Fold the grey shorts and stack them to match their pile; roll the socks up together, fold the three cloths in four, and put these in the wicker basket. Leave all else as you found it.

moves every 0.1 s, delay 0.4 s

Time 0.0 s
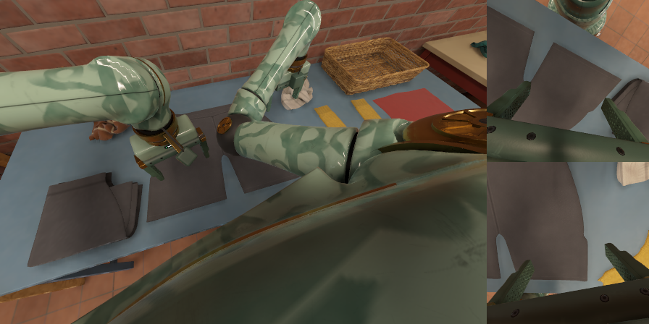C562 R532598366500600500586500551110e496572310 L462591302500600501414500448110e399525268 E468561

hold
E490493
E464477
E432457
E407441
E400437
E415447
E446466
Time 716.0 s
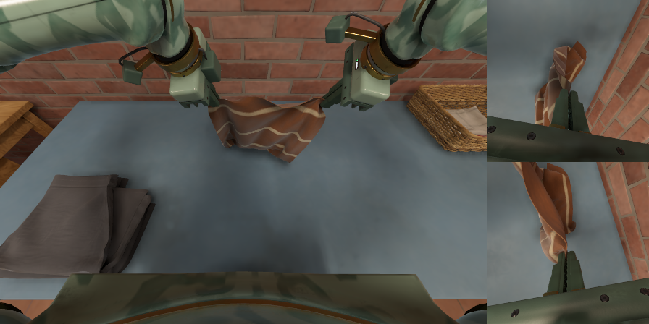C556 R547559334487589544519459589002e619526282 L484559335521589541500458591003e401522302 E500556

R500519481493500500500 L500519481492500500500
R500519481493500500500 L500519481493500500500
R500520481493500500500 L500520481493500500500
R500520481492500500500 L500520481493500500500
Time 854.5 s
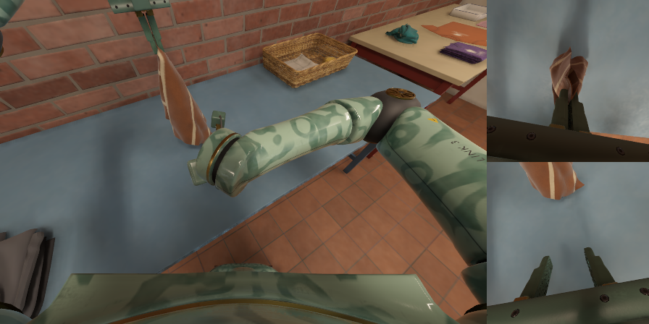C556 R478590312471582549592510538051e562548310 L446546371500600500590500543003e420511307 E500556

L505486489504487502500
L505484487505485502500
L504486488505484502500
L504488489505484502500
L504489490505485502500
L504491491504484500500
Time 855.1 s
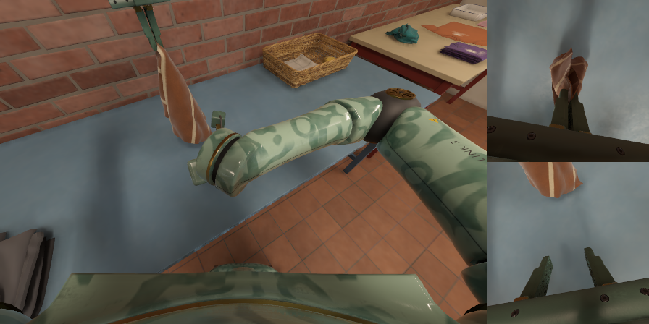C556 R478590312471582549592510538051e562548310 L447542368498600504584500554003e417508305 E500556

L503493491503483499500
L503494492503483498500
L504494492503483498500
L504495492503483498500
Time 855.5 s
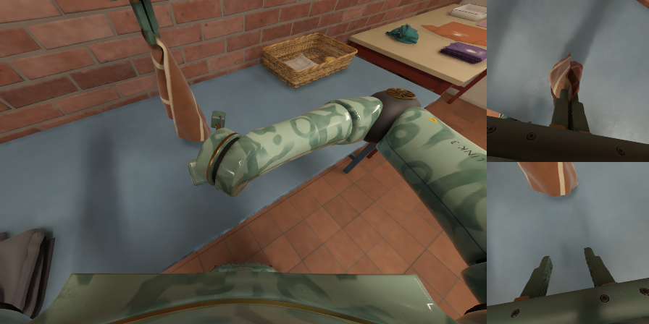C556 R478590312471582549592510538051e562548310 L449537364493599511569497572003e413503301 E500556

L504495492504483499500
L503495493504483499500
L502495493503483498500
L503496494503483498500
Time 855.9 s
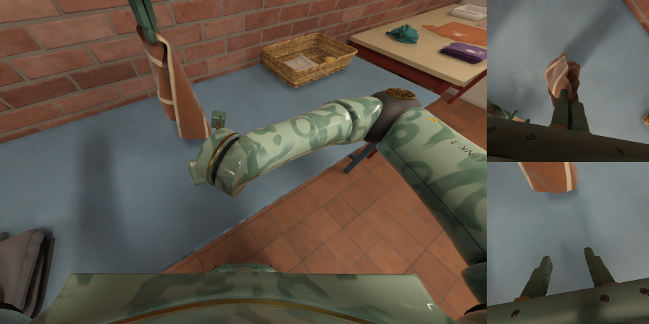C556 R478590312471582549592510538051e562548310 L451535361493599514548491587003e411499298 E500556

L503496494503483498500
L503496494503484498500
L502497495503484499500e502488491
L501497496504483499500e503488492
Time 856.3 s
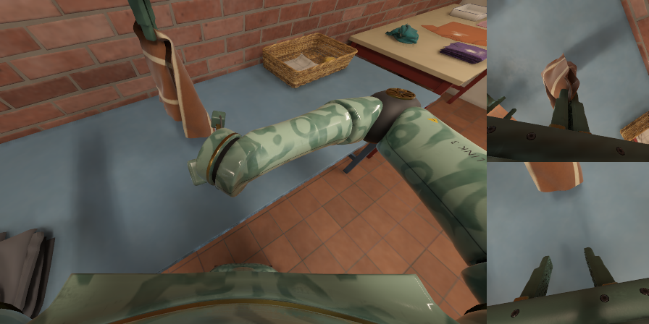C556 R478590312471582549592510538051e562548310 L452533358492598517524485596003e409495295 E500556

L501497496504483499500
L501498496503483498500
L501498497503484498500
L501499498502490499500
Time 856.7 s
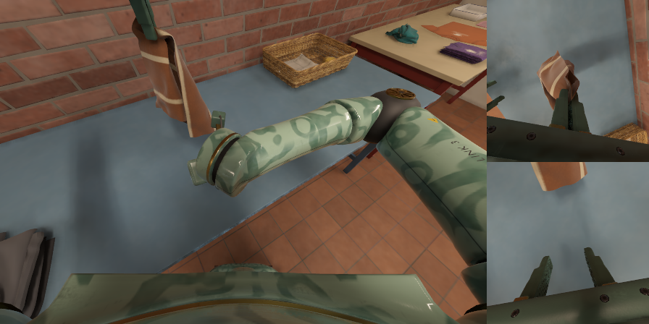C556 R478590312471582549592510538051e562548310 L453532356489597520499480598003e410491292 E500556

hold
hold
hold
hold
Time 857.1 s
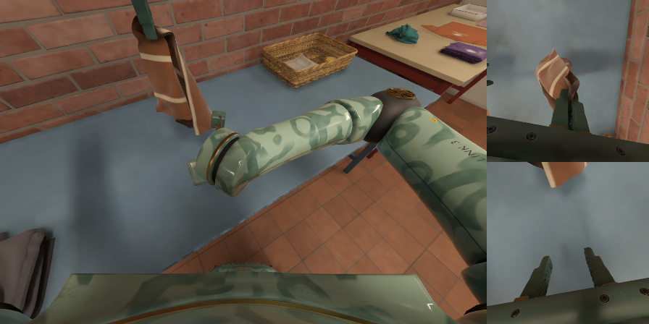C556 R478590312471582549592510538051e562548310 L453531355487597522476475594003e411487290 E500556

hold
hold
hold
hold
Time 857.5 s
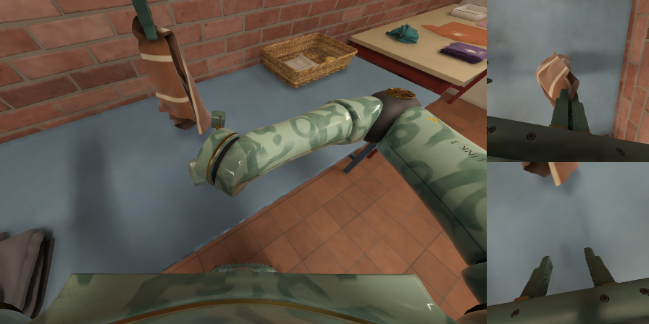C556 R478590312471582549592510538051e562548310 L453531355487597522475475594003e411487290 E500556

hold
hold
hold
hold
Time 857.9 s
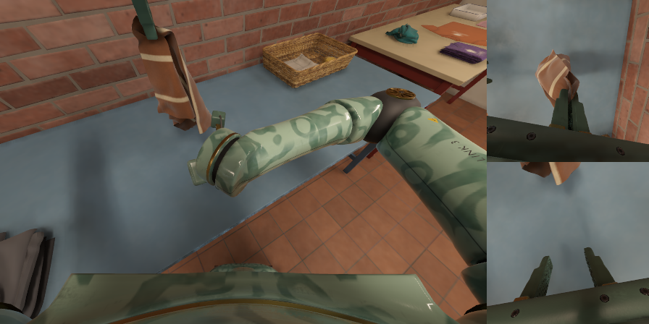C556 R478590312471582549592510538051e562548310 L453531355487597522475475594003e411487290 E500556

hold
hold
hold
hold
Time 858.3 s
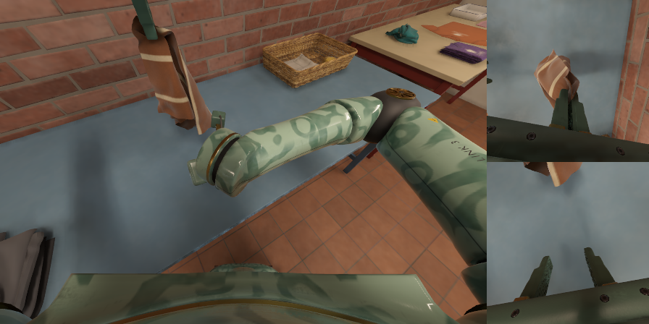C556 R478590312471582549592510538051e562548310 L453531355487597522475475594003e411487290 E500556

hold
hold
hold
hold
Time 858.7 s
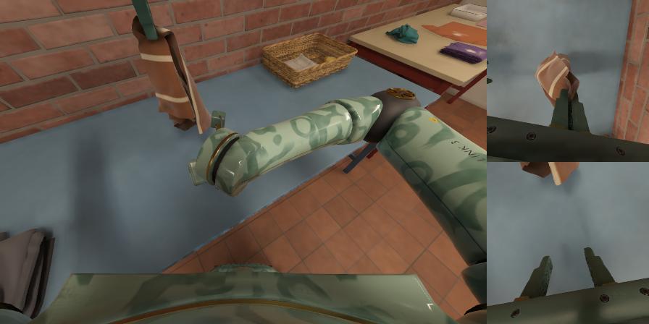C556 R478590312471582549592510538051e562548310 L453531355487597522475475594003e411487290 E500556

hold
hold
R500499501501501500500 L500499500501499500500
R497496508504504500500 L500499500501494499500
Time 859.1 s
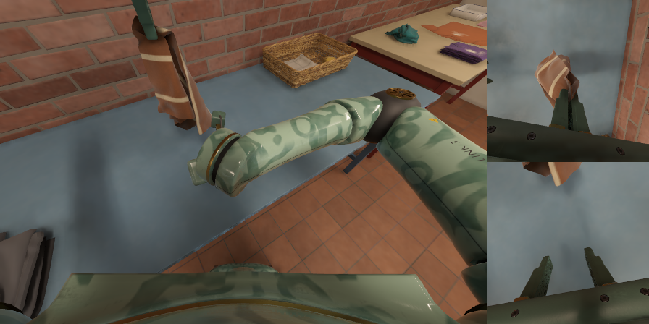C556 R478590312471582549592510538051e562548310 L453531355487597522475475594003e411487290 E500556

R494493516508507499500 L500499499501489498500
R493492520509509498500 L500500499502488497500
R494492520509509498500 L500500499502488497500
R494492521509509498500 L500499499502487497500
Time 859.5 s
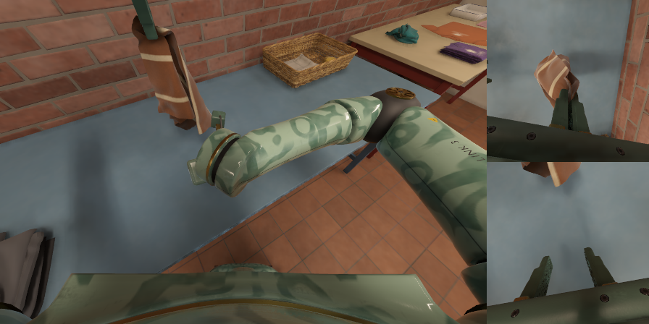C556 R478589312472582550592509537051e562548310 L453531355487597522473475593003e411487290 E500556

R495492521509509499500 L500499500502487497500e499502502
R495493521508508500500 L500499500502488498500
R494494521507505500500 L499500499501489498500
R494494521506504500500 L500499499501490498500
